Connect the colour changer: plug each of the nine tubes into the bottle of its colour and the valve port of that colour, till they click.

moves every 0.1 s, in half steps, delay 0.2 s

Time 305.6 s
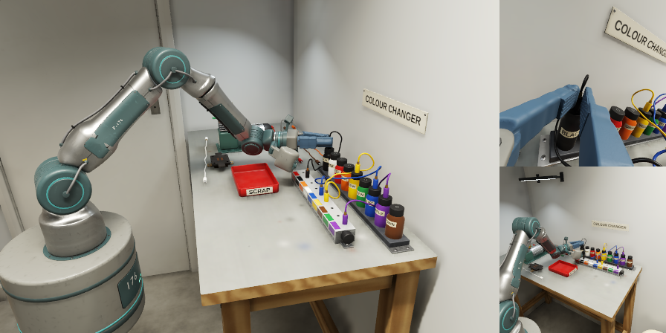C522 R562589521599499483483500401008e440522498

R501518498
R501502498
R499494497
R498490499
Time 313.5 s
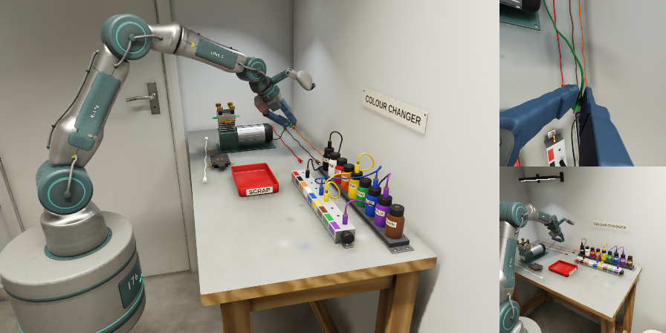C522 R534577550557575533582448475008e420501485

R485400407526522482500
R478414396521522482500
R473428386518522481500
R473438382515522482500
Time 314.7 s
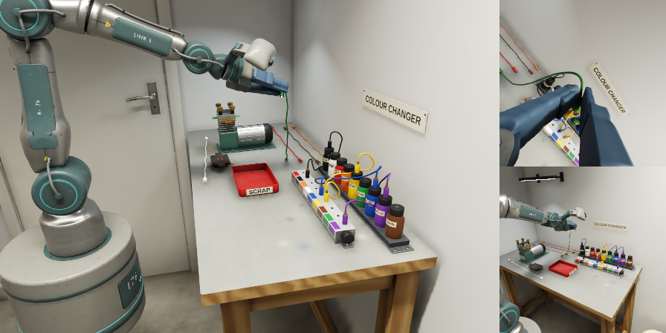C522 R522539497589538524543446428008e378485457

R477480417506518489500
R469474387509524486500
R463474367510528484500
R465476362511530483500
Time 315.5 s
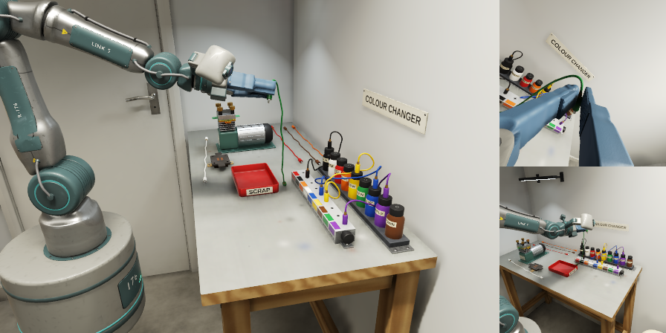C522 R510532453598518496505451413008e358487456

R481508359514536486500
R493524366515536488500
R516548391517532494500
R539570427520524497500
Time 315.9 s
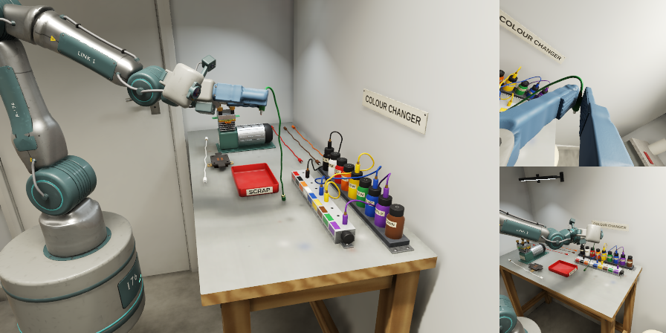C522 R506532428597510477483460410008e357487459

R561586478520514499500
R572594518520506499500
R577594547518502496500
R576590560517500494500
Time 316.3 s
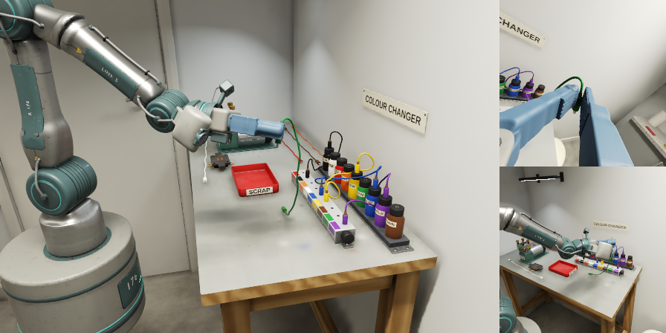C522 R515547416593511465469473409008e376485456

R576588562516500491500
R574588559514504490500
R571592556513508488500
R569594551512510485500
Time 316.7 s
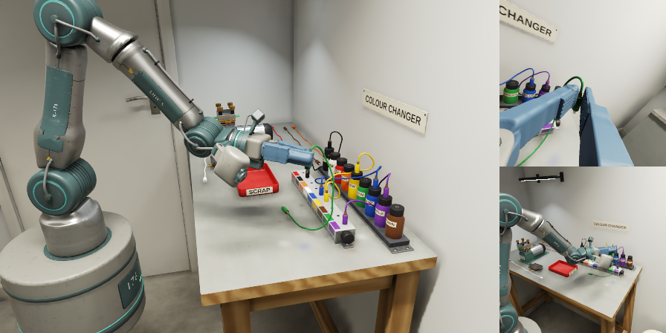C522 R533569429593511464465488407008e409492455

R563596542509508486500
R554592532506506489500
R537574520
R521550508
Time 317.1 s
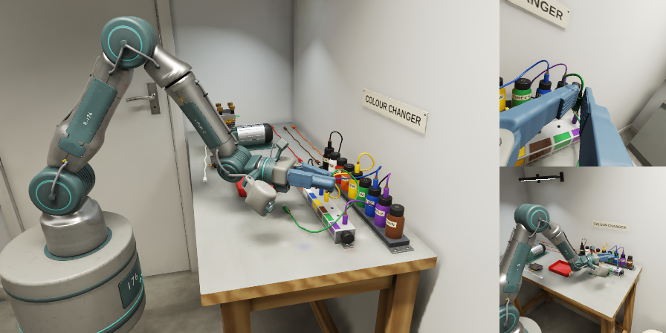C522 R546587437591506459459497409008e430503460

R506522500
R501504498500500500500
hold
R498498499
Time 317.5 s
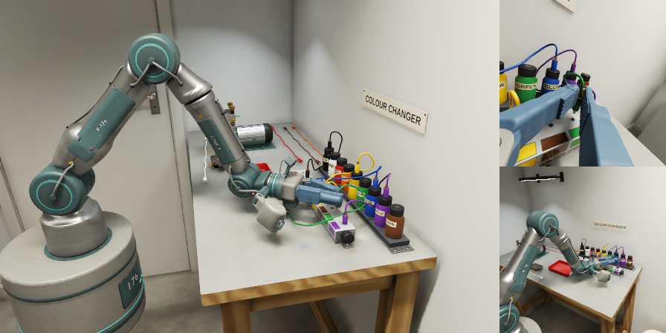C522 R550596439591504458459498409008e442512462

hold
hold
hold
hold
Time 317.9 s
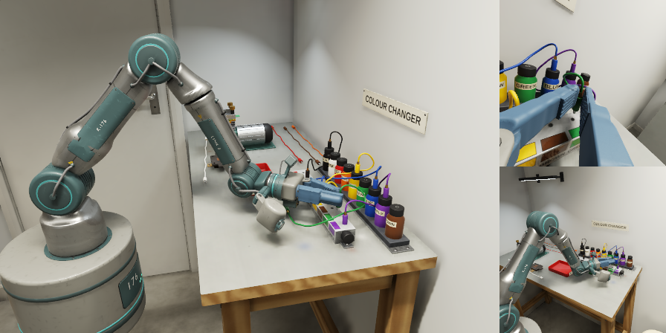C522 R550596438591504458458498409008e442512462

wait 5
R499496502
hold
hold
hold
R499504497
R498512495
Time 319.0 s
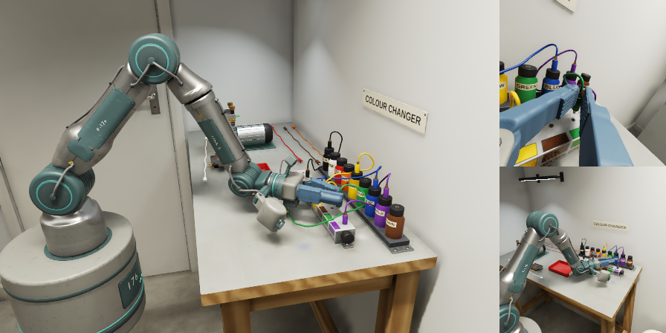C522 R550596439591504458458498409008e442512462

R499514496
R499510497
R498508499
R496510499
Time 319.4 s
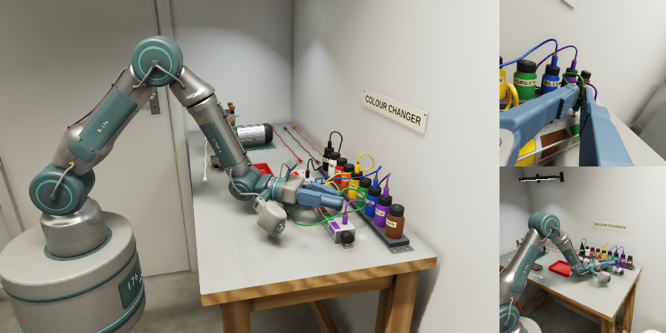C522 R551599438591504458458498409008e444513462

R498512499
R498512499
R498516499
R498520499
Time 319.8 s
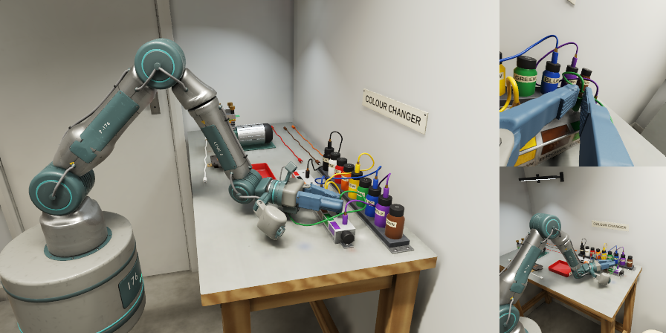C522 R550600438591504458458498409008e445515462

hold
hold
hold
R498522499
R498528499
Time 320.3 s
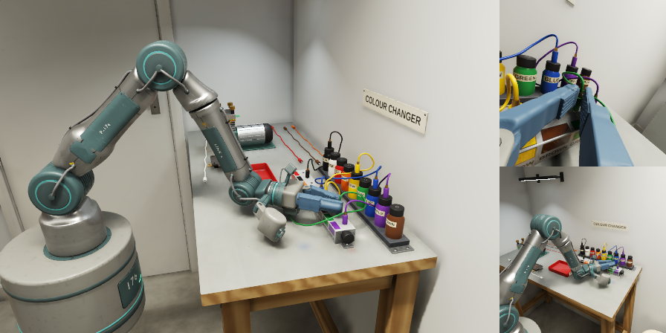C522 R550601438591503458458498409008e447516462

R498534499
R500538500
R501538498
R501536498
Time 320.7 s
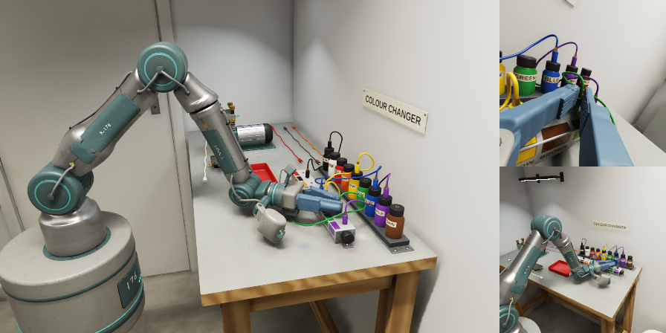C522 R550601438591501458458499409008e448517462

R501516498
R500500500
R500494500
R498490499
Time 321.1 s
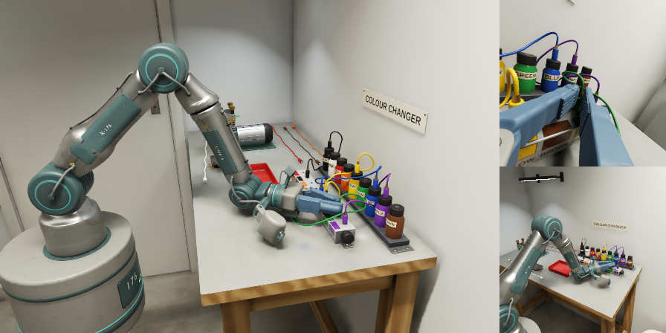C522 R550602438591502458458499409008e448518462

hold
hold
R496496501
hold
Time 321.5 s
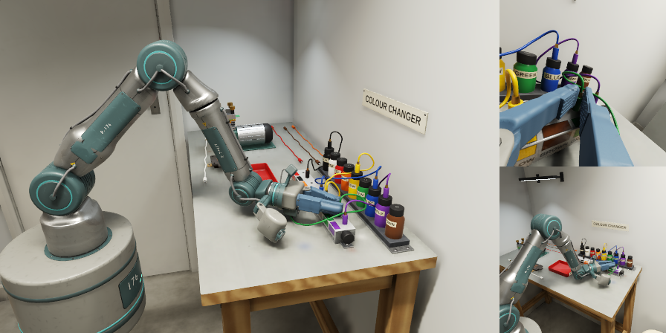C522 R551602438591505458458498409008e446516462

hold
hold
R496496499500500500510
R496496499500500500504
hold
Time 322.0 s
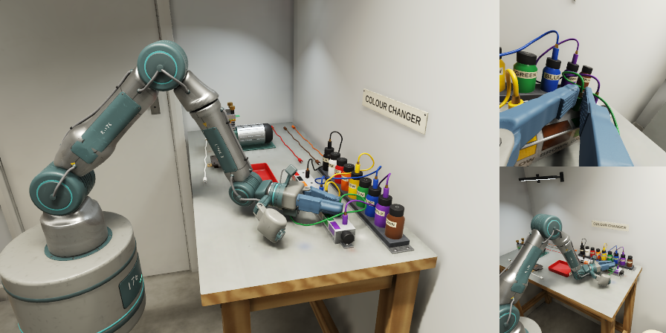C522 R550602438591504458458498409008e446516462

hold
hold
hold
hold
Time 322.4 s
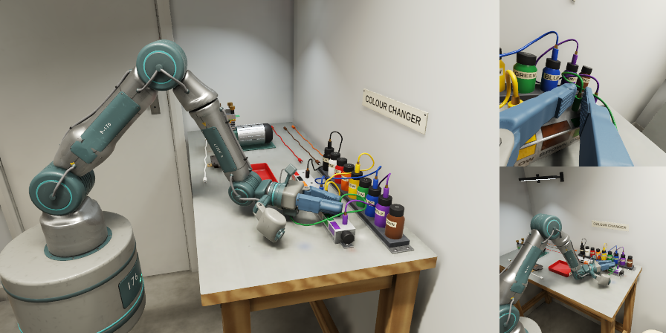C522 R550602438591504458458498409012e446516462

hold
R476490508505500510500
R456482516505498521517
R452476521486490533500
R463484519461478543500
R476488515444468550500
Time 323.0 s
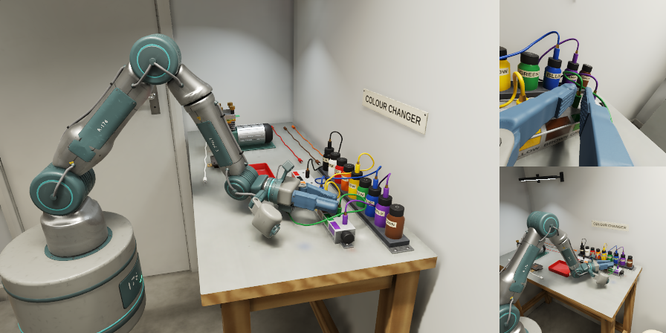C522 R546601439590511459459497409012e441510463

R481490510437460551500
R483492511433456550500
R483494511432452548500
R483494513431448543500
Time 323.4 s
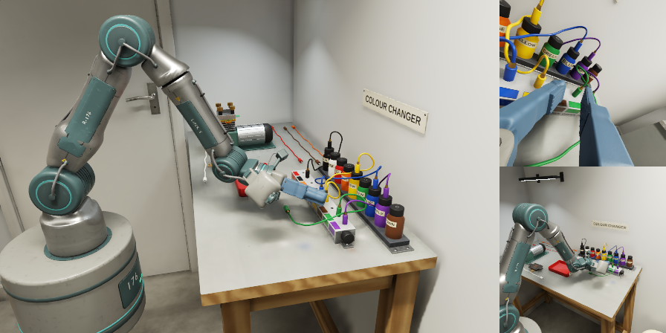C522 R541598443591530470486455412029e428501460

R483492511432446541500
R483494511434444540500
R483494511435440538500
R483496511438436537500
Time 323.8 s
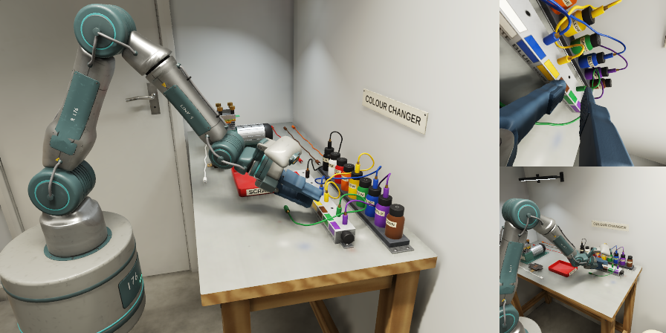C522 R537597445586547483533421448029e418496457

R483496511443438535500
R488496509460454524500
R492496505476470515500
R494498504486480510500
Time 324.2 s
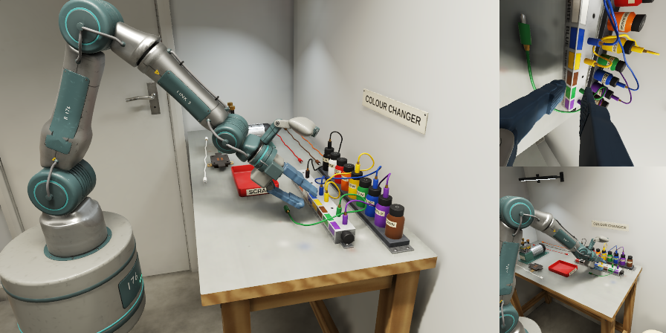C522 R534597448575566494566426512029e413493455

R496496505487480508500
R494498506487480508500
R494498504488480509500
R494496504488480509500
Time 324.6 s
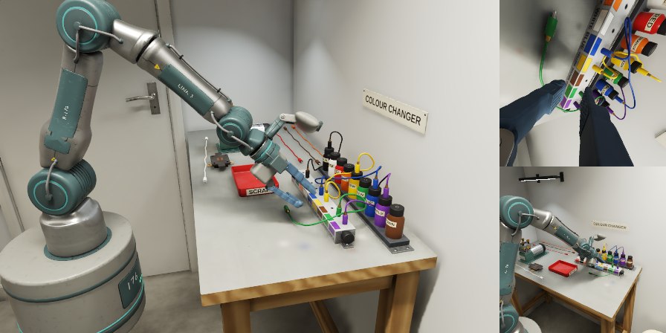C522 R533597448571571497568433529029e412493454

R494498504481466512500
R489500507468444518500
R487500508460426524500
R484500509458418523500
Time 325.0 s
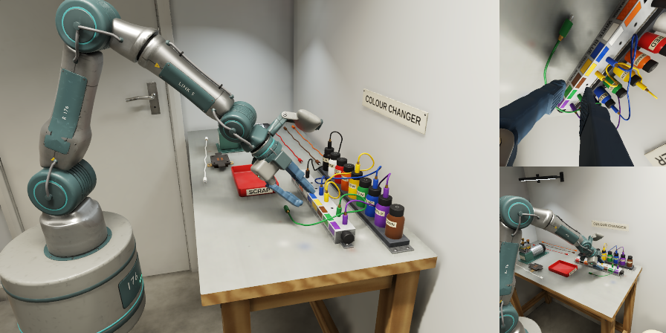C522 R532597449564577502565445553029e413493454

R485500507460416522500
R485502505462414522500
R485502505463412521500
R485504505467412522500
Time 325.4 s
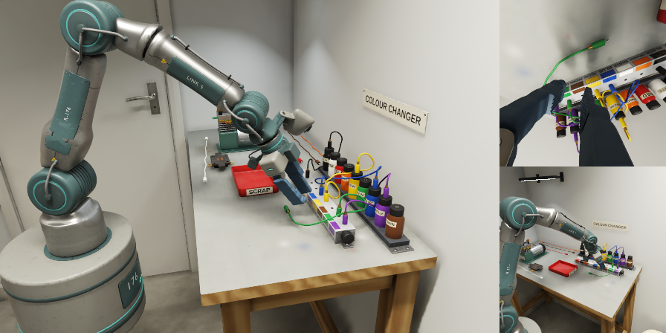C522 R529598451547588509527476593029e417495453

R486504503469412521500
R487506502473412522500
R485506501477410523500
R485506501480410527500
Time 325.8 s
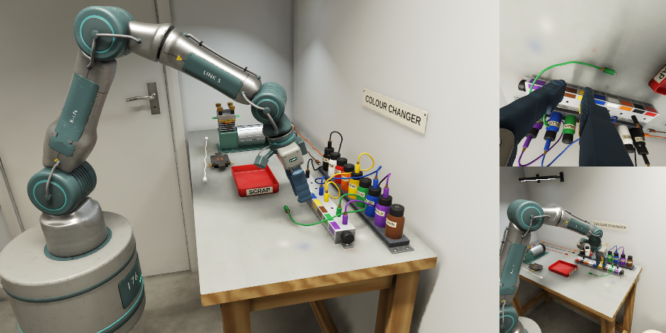C522 R527599452528595510474497597029e422498453

R485508501482410527500
R487508502485410529500
R485508499489410530500
R486508497494412534500
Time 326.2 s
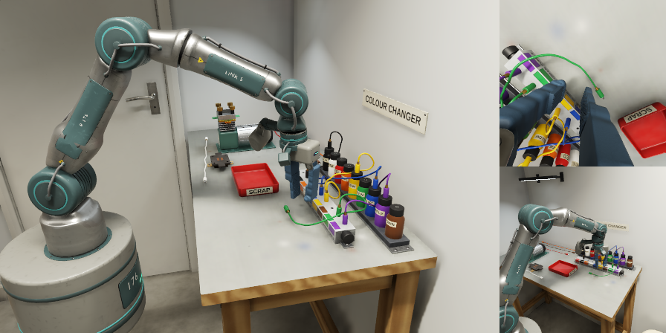C522 R524601452505600506421500561029e432504453

R484510496497414537500
R487510495499418538500
R487510495501432532500
R488510498502456524500
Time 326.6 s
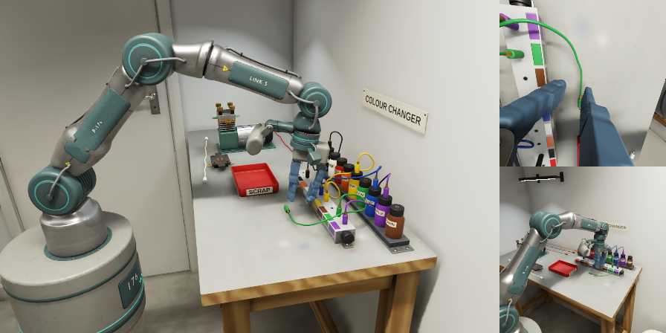C522 R522603451480598496402480503029e443513456

R490506498502476513500
hold
R498498499
hold
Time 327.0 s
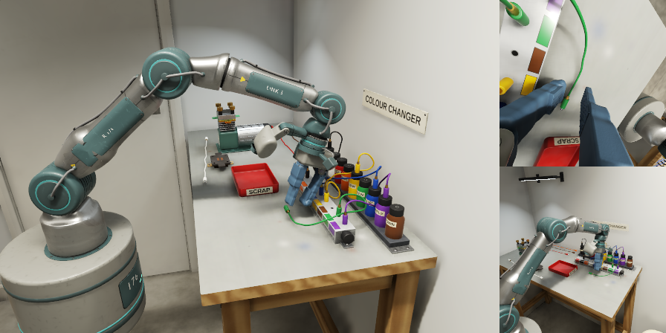C522 R520605451465593487413463468029e450520458

hold
hold
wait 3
R494510517500510500481
R490524535500520500500
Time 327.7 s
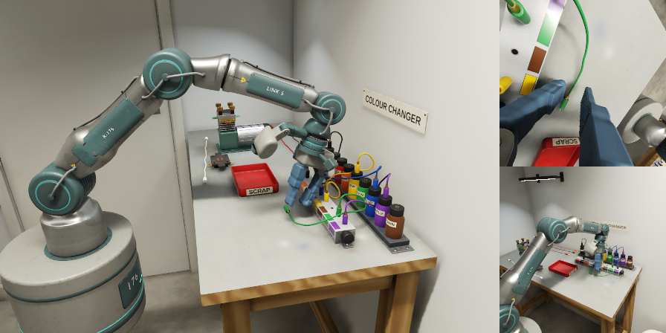C522 R520605451465593487413463468029e450520458

R490532545500526500500
R489532541500526500500
R489530524
R488528509502506501500
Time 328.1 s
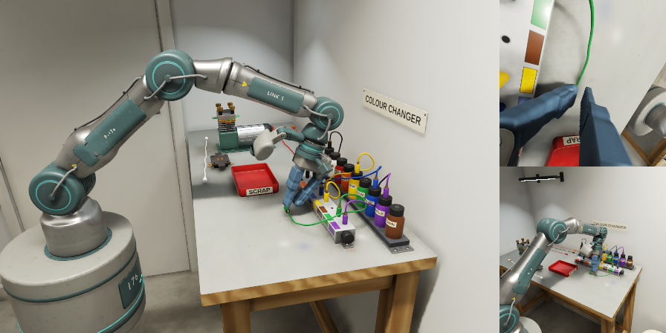C522 R519610458464593492409463480010e451521460

R492522499
R494518498
R498512499
R498510499501500498489
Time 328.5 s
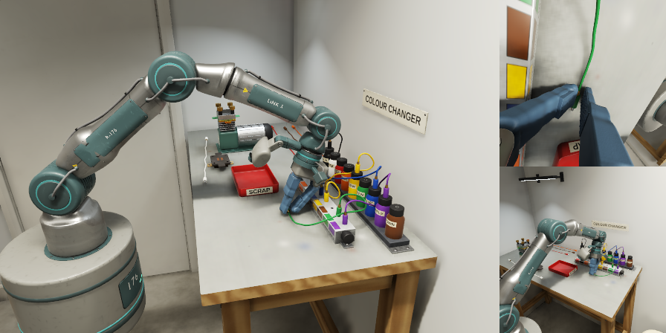C522 R517617460463593494409463485010e452522460

R498508499
R498508499
R498510499
hold
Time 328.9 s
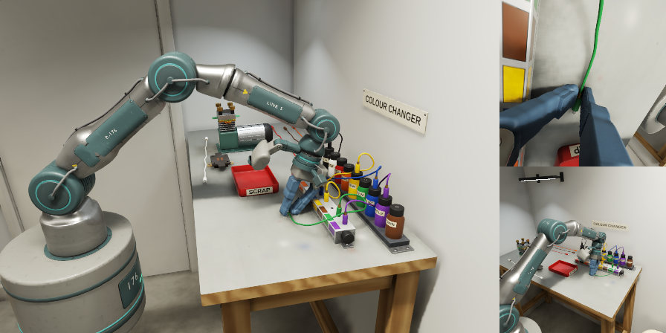C522 R517618460464593494408463485009e452523460

hold
R499488497499496496500
R501464496500490487500
R506436494498476470500
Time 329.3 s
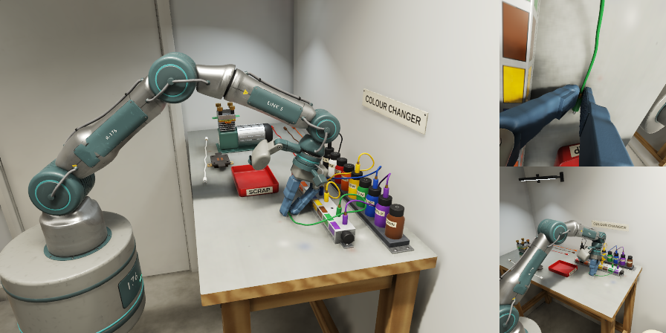C522 R517618460464593494408463485008e453523460

R513422492496462454500
R518414492492456446500
R523410489491454443500
R526404486490456445500
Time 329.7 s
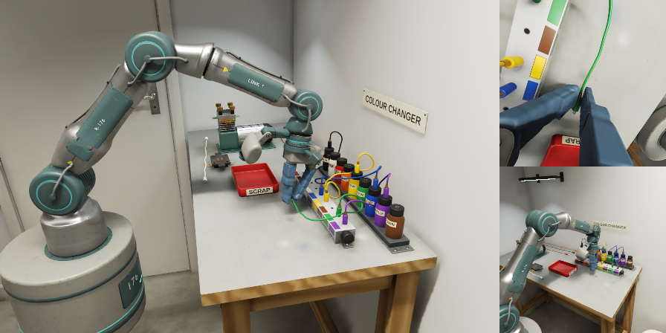C522 R520606458489598487407485467008e441511461

R529398485488456445500
R531390484486458444500
R533384484484458443500
R542378485483460443500
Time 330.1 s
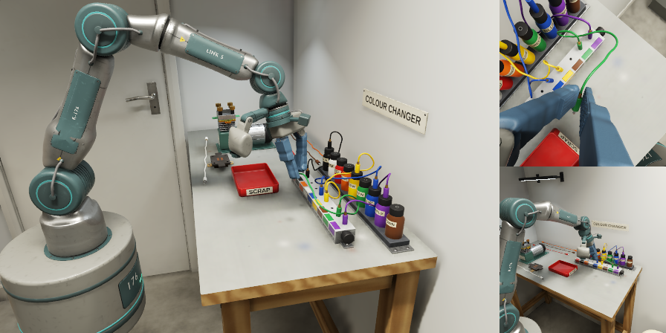C522 R526586456532593482423515438008e418495460

R550376486482462444500
R563378491482466444500
R577386500484468445500
R596406511487470448500
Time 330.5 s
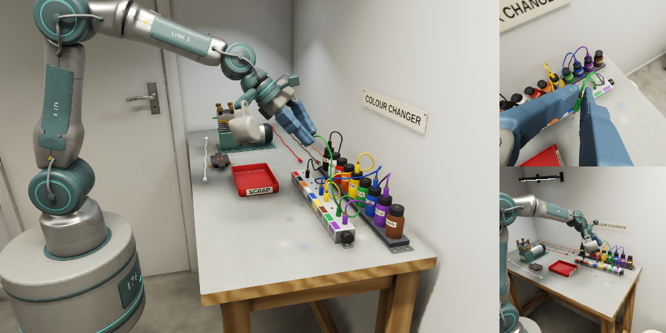C522 R535561453570571487453531417008e400489458

R610432521489472454500
R619468529489472455500
R616496527487472459500
R591534518487474465500
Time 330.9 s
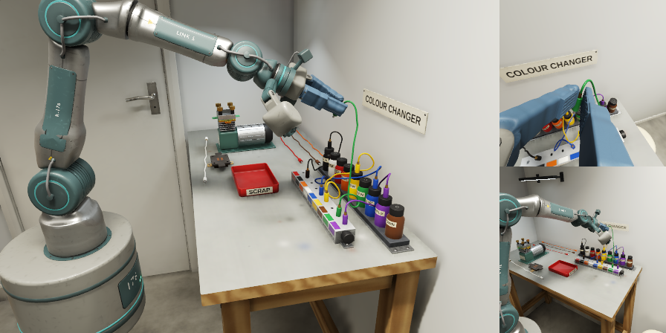C522 R555544456591542499483533407008e403490457

R558566510485476471500
R523598502478472473500
R501616496474468471500
R498618499474466467500
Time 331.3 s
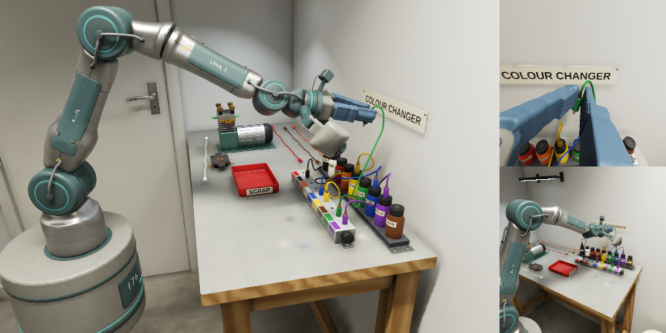C522 R572553460597521513508523403008e421497455

R503606503479466465500
R506580506487478476500
R505552504
R502520505
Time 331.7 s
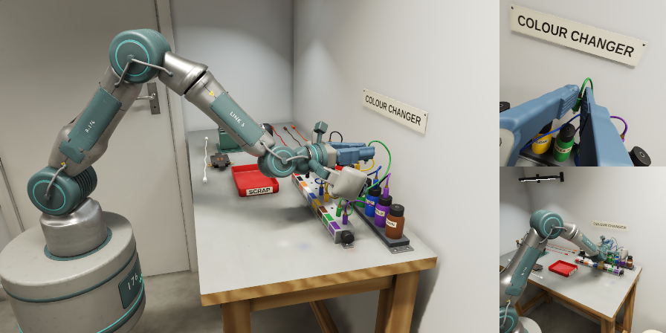C522 R573579460594503534534500406008e442512447

R499506502
hold
R497498501500500500500
hold
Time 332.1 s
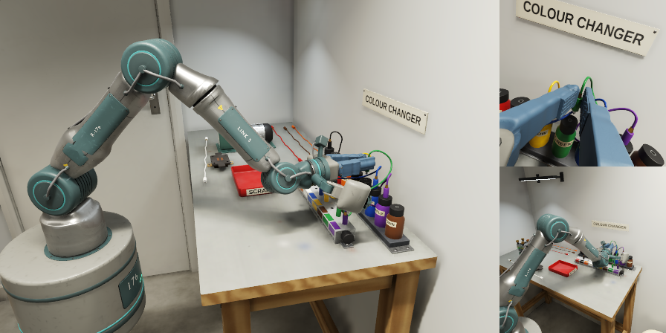C522 R573582460594502535535499406008e444514447

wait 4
R499506504
R498516506
R499518504
R497512501
R498506499
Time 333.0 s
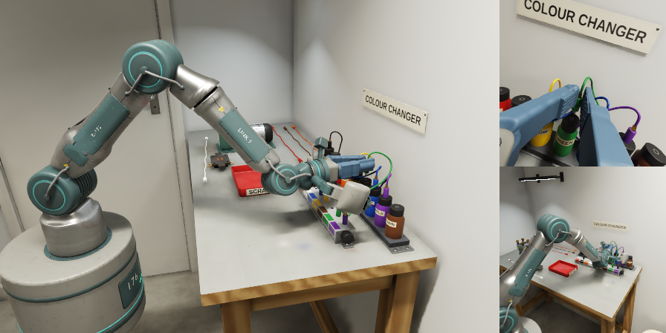C522 R573584461594502535535499406008e445515448

R498508499
R498510499
R497514501
R497518501
